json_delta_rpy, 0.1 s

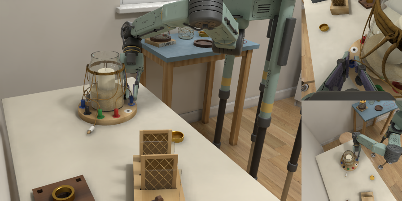R 644 49 58, 25 65 -71, 93 -37 -2, 12. Base. Camera 966 988 522, -35 -83 -44, -92 38 2

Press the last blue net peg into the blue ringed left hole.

{"arm": {"rotation": {"roll": -0.1, "pitch": 0.3, "yaw": 2.5}, "grip": 0.06}}
